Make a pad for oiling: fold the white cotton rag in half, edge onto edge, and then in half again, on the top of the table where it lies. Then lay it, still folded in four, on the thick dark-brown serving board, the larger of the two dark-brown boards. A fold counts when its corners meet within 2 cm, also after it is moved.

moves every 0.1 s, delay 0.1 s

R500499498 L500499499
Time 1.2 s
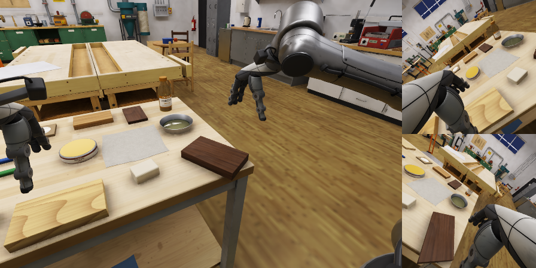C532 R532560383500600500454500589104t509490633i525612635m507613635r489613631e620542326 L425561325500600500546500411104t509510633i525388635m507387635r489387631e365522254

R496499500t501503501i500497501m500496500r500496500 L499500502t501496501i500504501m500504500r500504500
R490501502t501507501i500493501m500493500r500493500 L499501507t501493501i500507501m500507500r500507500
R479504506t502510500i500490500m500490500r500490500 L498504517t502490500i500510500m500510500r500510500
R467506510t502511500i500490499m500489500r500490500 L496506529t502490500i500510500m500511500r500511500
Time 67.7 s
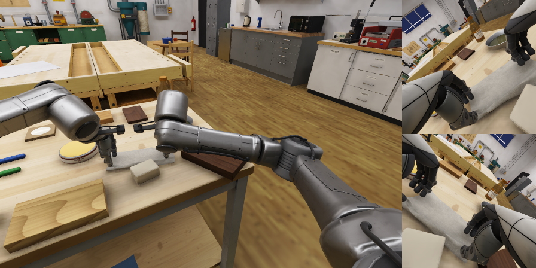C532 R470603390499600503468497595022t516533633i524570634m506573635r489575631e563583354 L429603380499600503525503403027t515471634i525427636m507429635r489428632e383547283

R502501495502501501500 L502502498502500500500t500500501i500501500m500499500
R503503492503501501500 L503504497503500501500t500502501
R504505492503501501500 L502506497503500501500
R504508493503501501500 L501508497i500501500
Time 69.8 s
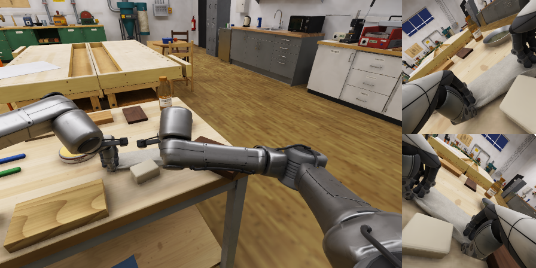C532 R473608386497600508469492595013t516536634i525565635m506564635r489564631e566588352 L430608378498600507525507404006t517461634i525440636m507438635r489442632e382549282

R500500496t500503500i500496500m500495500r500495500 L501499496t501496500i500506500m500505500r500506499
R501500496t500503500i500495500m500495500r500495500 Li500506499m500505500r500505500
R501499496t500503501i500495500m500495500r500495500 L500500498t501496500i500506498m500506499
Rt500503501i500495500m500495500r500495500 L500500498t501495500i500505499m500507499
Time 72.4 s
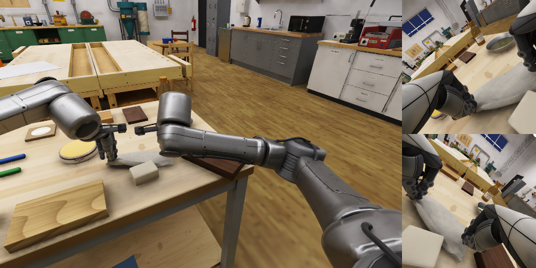C532 R472599388497600508469492595000t518549633i525556636m506548634r489551631e564583354 L430599381498600507525507404000t517456635i525449635m507444637r489449632e383545283

Rt500501500 L500494500501500500500t502481493
Rt500502499m500505501 L500498499t502481493
Rt500500499i499496499 Lt502481493
Rt500499500 Lt502481493
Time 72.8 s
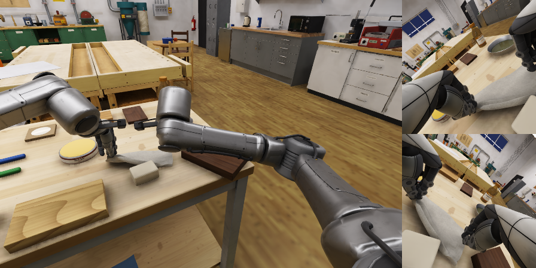C532 R472597388497600508469492595000t518549633i526558636m506551633r489555631e564582354 L430597381498600507525508404000t517456635i525449635m507444637r489449632e384545283

Rt500500499 Lt502481493
Lt502481493
L500500497t502481493
L500503495502501501500t502481493
Rm500503502 L500506492503501501500t502481493
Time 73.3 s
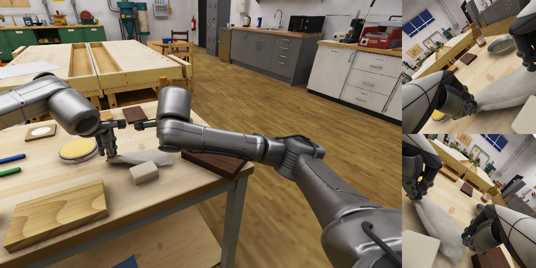C532 R472597388497600508469492595000t518548633i525557637m506551633r489555631e564582354 L430597381498600507525508404000t517456635i525449635m507444637r489449632e383545283

L500509489504502501500t502481493
Rt500500501i500497499 L501511487505502501500t502481493
Rt500499500 L501511488505502501500t502481493
Rt500500499 L500510490505501501500t502481493
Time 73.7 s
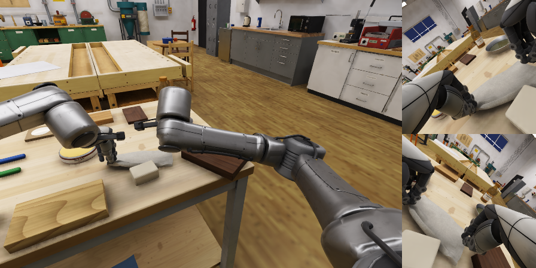C532 R472597388497600508469492595000t518548633i526557637m506551634r489555631e564582354 L431601377497599514523514404000t517456635i525449635m507444637r489449632e380547280

L500510491504501501500t502481493
Rm500503501 L500508492504501501500t502481493
L500506494503501501500t502481493
Rt500501500 L500504496502501500500t502481493
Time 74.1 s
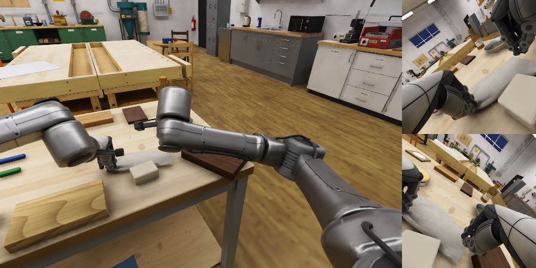C532 R472597388497600508469492595000t518547632i526557636m506552634r489555631e564582354 L430606374495598521521522405000t517456635i525449635m507444637r489449632e376550277

Lt502481493
Rt500501500 Lt502481493
L500499498t502481493
Lt502481493
Lt502482493i497508497m499507496r500499500
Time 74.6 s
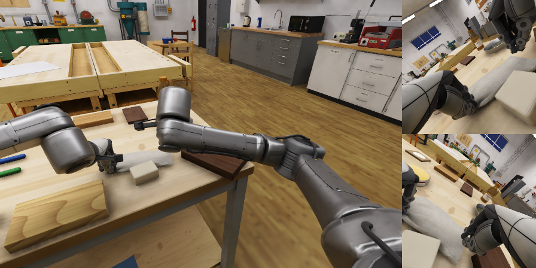C532 R472597388497600508469492595000t518547633i526557636m506554635r489555631e564582354 L430607373496597522520522405000t517456635i525449635m507444637r489449632e376550276

Lt500493497i499499500m500499498r499491501
L500499498t498509499i501486501m500487499r500485501
Rm501500500 L501499497t497516499i500479500m500486499r500483500
Lt497516500i501482501m500485500r500490499
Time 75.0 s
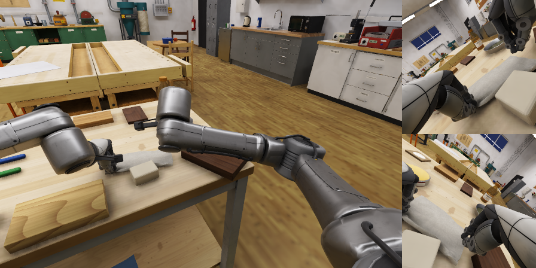C532 R472597388497600508469492595000t518547633i526557636m506554635r489555631e564582354 L431607373496597522520522405010t516462634i526438636m507434635r489435632e376550276

L500499497i499488500r500490499
L500497497
L500494497i499499499m500499500
L500489497r500499500
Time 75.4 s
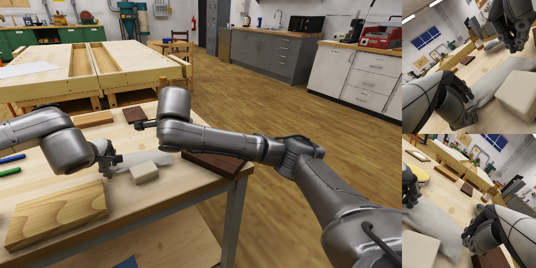C532 R472597388497600508469492595000t518547633i526557636m507554635r489555631e564582354 L431606372496597522520522405030t515472634i525426636m507426635r489426631e375550276

L499483496500501500500
L497479494499503500500
Rt500502500 L493478493497505500500
L491480494496507499500
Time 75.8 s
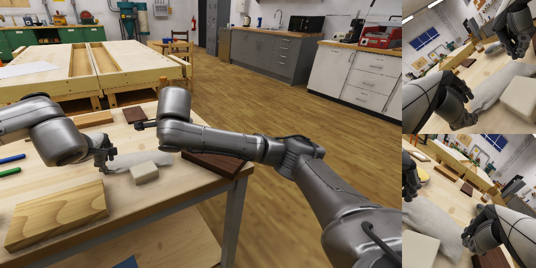C532 R472597388497600508469492595000t518546633i526557636m507554635r489555631e564582354 L429598370496598520516521403030t515473634i525427635m507426635r489426631e373545273

Ri499497499 L492485496497506499500
L495490497499504500500
L498495498
hold
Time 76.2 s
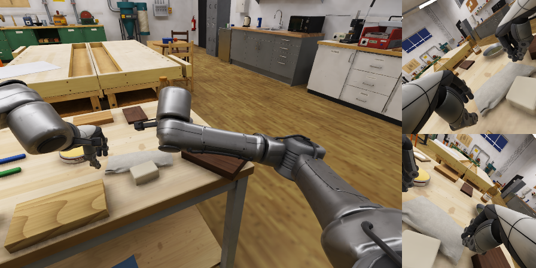C532 R472597388497600508469492595000t518547633i526557636m507554635r489555631e564582354 L427594369498598518510518402030t515473634i525427635m507426635r489426631e371543270

hold
L500499499
hold
R499499499500499500500t500500499i499499499r500501500 L498498498500500499500
R497498499500495500500t499493500i500505500m500507501r500507501 L493498495500501498500
R495497500500490500500t497484501i501513501m500510501r500509499e505495501 L484497491500502498500
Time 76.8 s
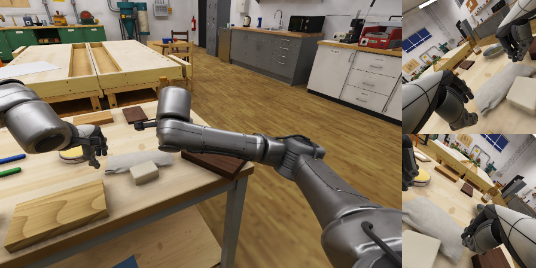C532 R471597388497600508466492594000t518546633i526557636m507555635r489557631e564582354 L426594369499598518509518402030t515473634i525427635m507426635r489426631e370543269

R493496500499485499500t497481501i501516501m500515501r500513500 L473495486499502496500
R491495500499483499500i499513500m500514500 L464493482499503494500
R490495501499482500500r500509500 L457492480499505493500
R491496501499482500500i499502499 L456491480499505493500
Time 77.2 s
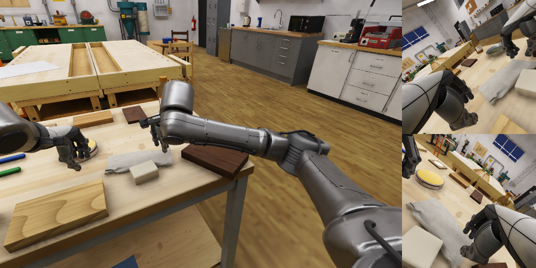C532 R468596389497600506448493585028t515528634i526573636m507571635r489569631e566579355 L414591363506598517507516402030t515473634i525427635m507426635r489426631e364543260

R492497501499482500500 L458492481499504493500
R492497500500482500500t500500501 L465493483499503494500
R492497501500483500500t500501501i500499500 L476495488499503496500
R491497501499483500500 L487497493500502498500
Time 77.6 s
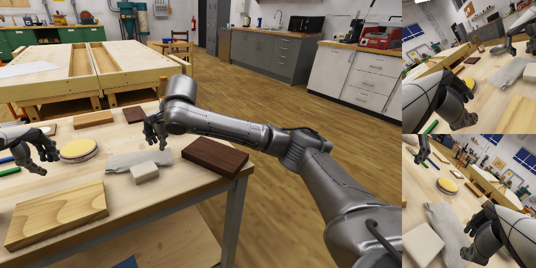C532 R464595390497600504427495568031t515527634i525574636m507573635r489573631e567577355 L398588356516598515502514401030t515473634i525427635m507426635r489426631e356547245

R492498501499482500500t500501500 L495499497
R492499500500482500500
R492499500500482500500
R492498500500483499500 L501499499
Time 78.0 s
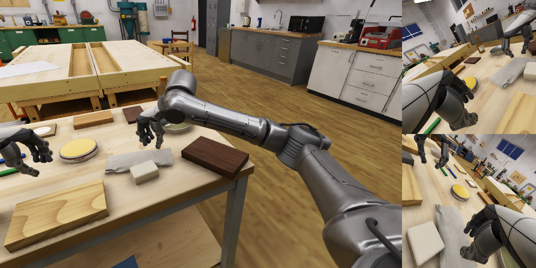C532 R460595390497600502410496543029t515528634i525573636m507573635r489573631e565575356 L396588355517597514501514401030t515473634i525427635m507426635r489426631e355548242

R491499499500483499500
R491500499499482500500
R491500500499482500500
R492500500500482500500
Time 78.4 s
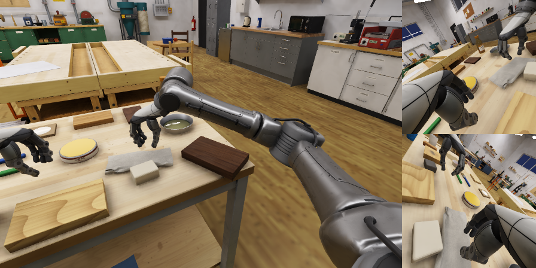C532 R456595390497600501402497520029t515528634i525573636m507573635r489573631e562573357 L396588355517597514501514401030t515473634i525427635m507426635r489426631e355548242

R492501499500482500500
R492500499500483500500
R492501499500483499500
R492501499500483499500
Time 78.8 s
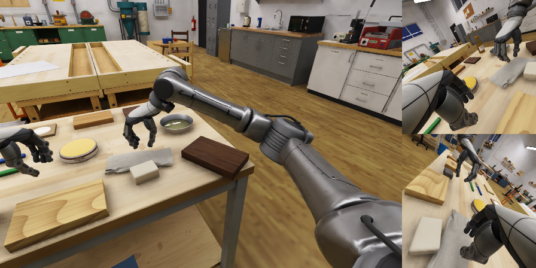C532 R452596390498600500400498494029t515528634i525573636m507573635r489573631e555572358 L396588355517597514501514401030t515473634i525427635m507426635r489426631e355548242

R494500499500487500500
R497499499500491500500
R499499499
hold
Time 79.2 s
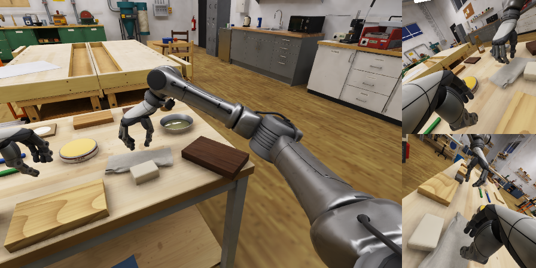C532 R450596390498600499403498476029t515528634i525573636m507573635r489573631e548570358 L396588355517597514501514401030t515473634i525427635m507426635r489426631e355548242

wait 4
R502500499 L502500500
hold
L501499499
hold
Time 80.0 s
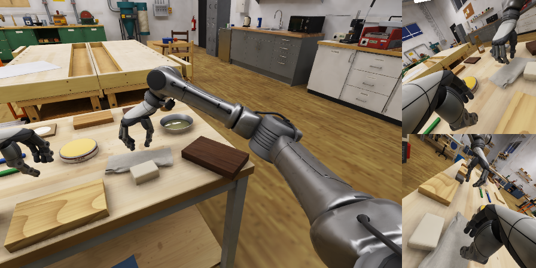C532 R450596390498600499403498476029t515528634i525573636m507573635r489573631e548570358 L396588355517597514501514401030t515473634i525427635m507426635r489426631e355548242

hold
R500505497
R499512495
R498518494501501500500
R498520494
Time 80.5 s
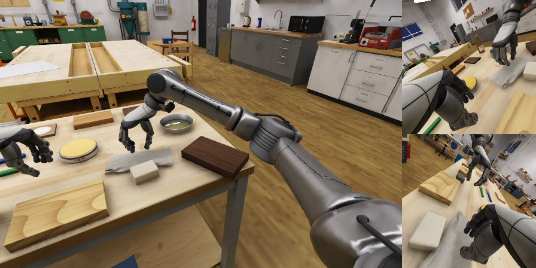C532 R450599389499600499403498476029t515528634i525573636m507573635r489573631e548572358 L396588355517597514501514401030t515473634i525427635m507426635r489426631e355548242

R500519496500501500500
R500514498
R501511499e499504499
R501508499e499501500
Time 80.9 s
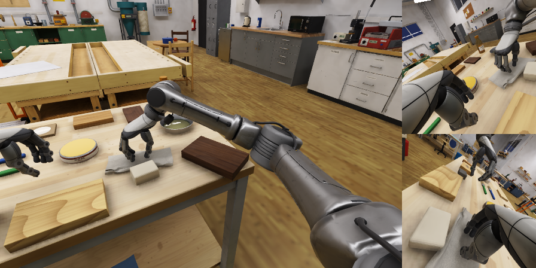C532 R449607388499600500402499478029t515528634i525573636m507573635r489573631e549577357 L396588355517597514501514401030t515473634i525427635m507426635r489426631e355548242

R501503499
hold
hold
Rt501504500i500495500m500496500r500497500
Rt501505500i500494500m500495500r500496500
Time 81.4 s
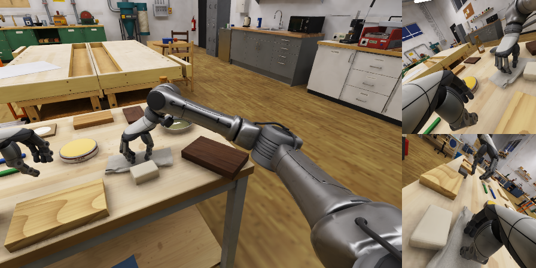C532 R449608388499600500402499478029t515528634i525573636m507573635r489573631e550576357 L396588355517597514501514401030t515473634i525427635m507426635r489426631e355548242

Ri500493500m500495500
Rt501505500i500493500m500495500r500496500 L501499500
Rt501505500i500493499m500495500r500496500
Rt501505500i500493499m500495500r500496500
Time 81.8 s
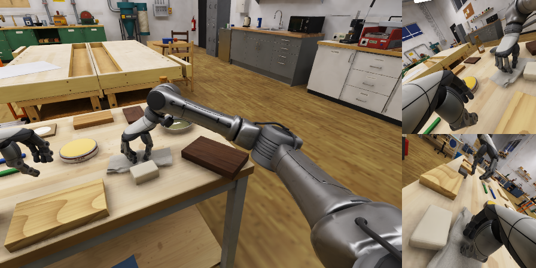C532 R449608388498600500402498478017t516532634i525565636m507567635r489568631e550576357 L396588355517597514501514401030t515473634i525427635m507426635r489426631e355548242

Rt501505500i500493500m500495500r500496500
Rt501506500m500495500r500496500
Rt501506500i499494500m500495500r500496500
Rt501506500i499493499m500494500r500496500
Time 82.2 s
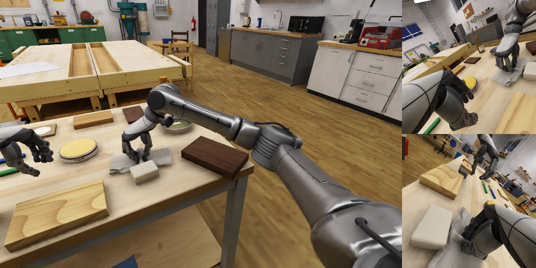C532 R449608388499600500402499478007t516536635i525558636m507561636r489563631e549576357 L396588355517597514501514401030t515473634i525427635m507426635r489426631e355548242

Rt501507499i499493498m500494499r500496500
Rt500502499m500494499r500496500
Rt501505499i500499500m499497499r500495500
Rt501511497i499498499m499496498r500493500
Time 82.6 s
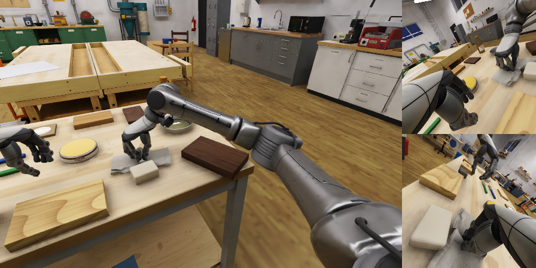C532 R449608388499600500402499478001t516537635i524551635m507557636r489558631e549576357 L396588355517597514501514401030t515473634i525427635m507426635r489426631e355548242

Rt502517495i499495498m499495497r500494500
Rt502520494i498492497m500494497
Rt502519494
Rt502519494
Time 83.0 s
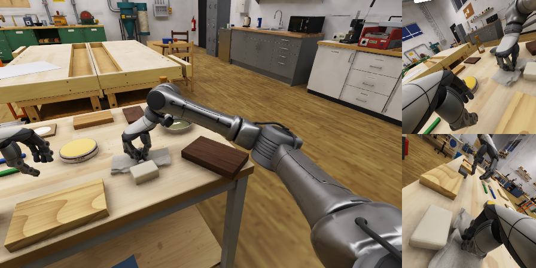C532 R449608388499600500402499478000t516538635i525552635m506558636r489552631e549576357 L396588355517597514501514401030t515473634i525427635m507426635r489426631e355548242

Rt502519494
Rt502519494
Rt502519494
Rt502519494
Rt502519494
Rt502519494
Rt502519494
Rt502519494
Rt502519494
Rt502519494
Rt502519494
Rt502519494
Rt502519494
Rt502519494
Rt502519494
R501501499t502519494
R500497499t502519494
R500492500t502519494
R500486500t502519494
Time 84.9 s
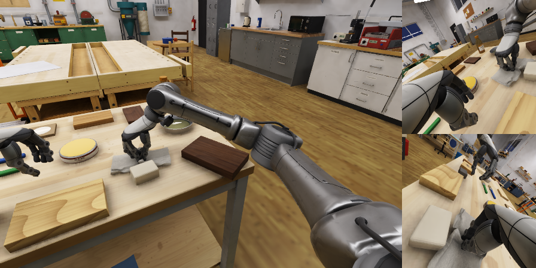C532 R449607388499600500402499478000t517539635i525552635m507558636r489552631e549575357 L396588355517597514501514401030t515473634i525427635m507426635r489426631e355548242

R501482499t502519494
R501481499t502519493m499493497
R501484500t502519493
R500487501t502519493
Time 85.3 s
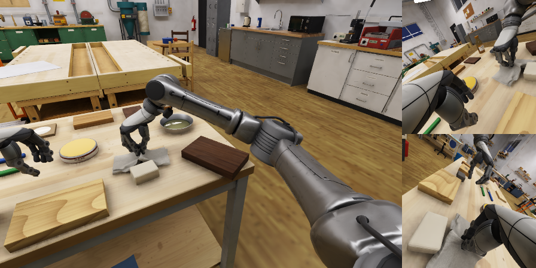C532 R449600388499600500402499478000t517539635i525552635m506557636r489552631e549573358 L396588355517597514501514401030t515473634i525427635m507426635r489426631e355548242

R500491500t502519494
Rt502518494
Rt502518494
Rt502518494
Rt502518494
R501496501t502518494
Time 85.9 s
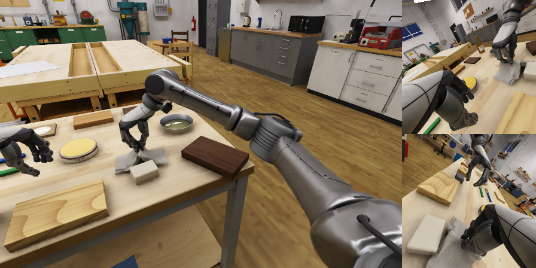C532 R449598388499600500402499478000t517540635i525552635m506553634r489552631e548571358 L396588355517597514501514401030t515473634i525427635m507426635r489426631e355548242

R502491504500499500500t502518494
R503485507t502518494
R504480510500499500500t502518494
R507476511500498500500t502518494
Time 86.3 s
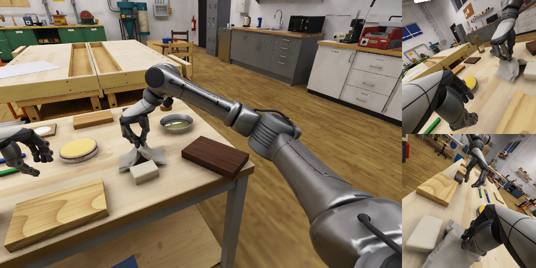C532 R449594391499600499403499477000t517540635i525552635m506553634r489552631e547568358 L396588355517597514501514401030t515473634i525427635m507426635r489426631e355548242

R510477512500498500500t502518494
R515479514501498500500t502518494
R520484514500498500500t502518494
R525487513500498500500t502518494
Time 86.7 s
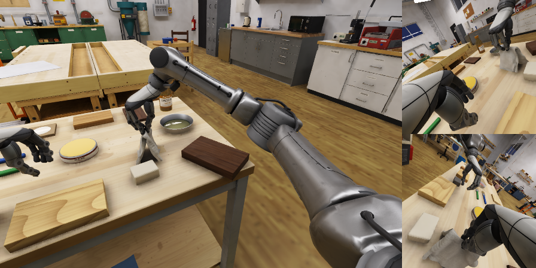C532 R454584397499600500404499474000t517540635i525553635m506553634r489552631e546562359 L396588355517597514501514401030t515473634i525427635m507426635r489426631e355548242

R527490512t502518494
R525493510500499500500t502518494
R520494507500499500500t502518494
R512496505500499500500t502518494
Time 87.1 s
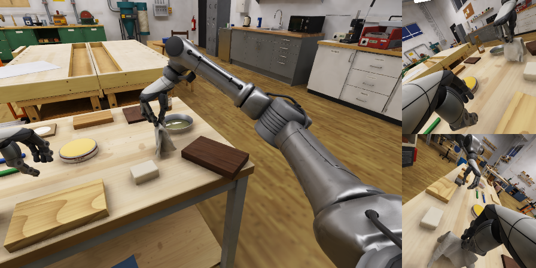C532 R465581402498600499404498472000t517540635i525553635m506554634r489552631e551560359 L396588355517597514501514401030t515473634i525427635m507426635r489426631e355548242

R505498501t502518494
Rt502518494
Rt502518494
Rt502518494
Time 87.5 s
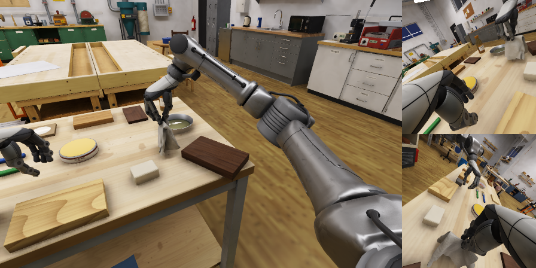C532 R467580403498600499404498471000t517540635i525553635m506554634r489552631e552559359 L396588355517597514501514401030t515473634i525427635m507426635r489426631e355548242

Rt502518494
Rt502518494
Rt502518494
Rt502518494
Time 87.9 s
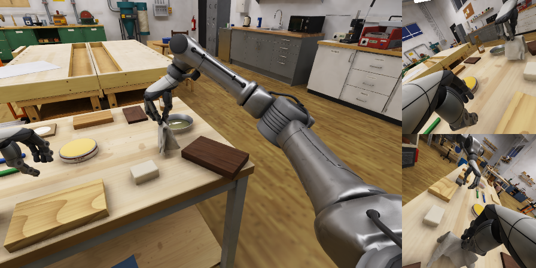C532 R467580403498600499404498471000t517540635i525553635m506554635r489552631e552559359 L396588355517597514501514401030t515473634i525427635m507426635r489426631e355548242

Rt502518494
Rt502518494
Rt502518494
Rt502518494
Rt502518494i497491496
R498501498501500499500t502518494
R493504496501500498500t502518494
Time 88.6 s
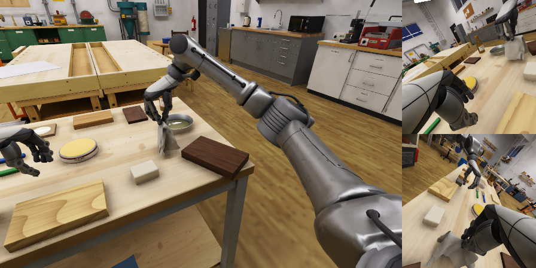C532 R467580403499600499404498471000t517541635i525553635m506554635r489552631e552559359 L396588355517597514501514401030t515473634i525427635m507426635r489426631e355548242

R485508494501500495500t502517494
R478513492502500493500t502517494i498489496
R474516491503500492500t502517494
R473516491503500491500t502517494e469497497
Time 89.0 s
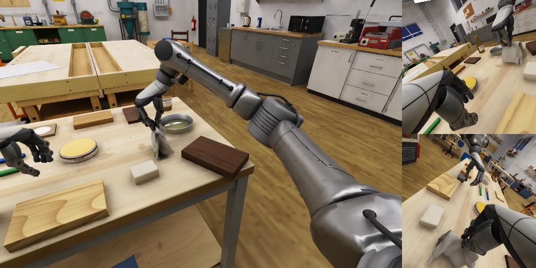C532 R458586400508600502405509471000t517541635i526553635m506554635r489552631e543559359 L396588355517597514501514401030t515473634i525427635m507426635r489426631e355548242

R474516491503500491500t502517494e468496496
R475517491503500492500t502517494e467497496
R477518491503500492500t502517494e468501494
R479517492503500493500t502517494
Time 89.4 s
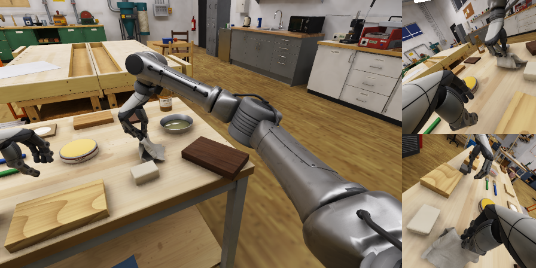C532 R449593398520598505406521472000t517541635i526553635m506554635r489552631e534558358 L396588355517597514501514401030t515473634i525427635m507426635r489426631e355548242

R479517492503500493500t502517494
R480518492503500493500t502517494
R481516493503500493500t502517494
R483514494502500495500t502517494
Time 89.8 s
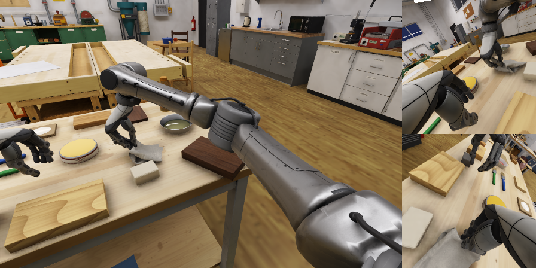C532 R440601395531595509409532473000t517541635i526553635m506554635r489552631e521559355 L396588355517597514501514401030t515473634i525427635m507426635r489426631e355548242

R487511494502500497500t502517494
R491507496502500498500t502517494
R496503497t502517494
Rt502517494
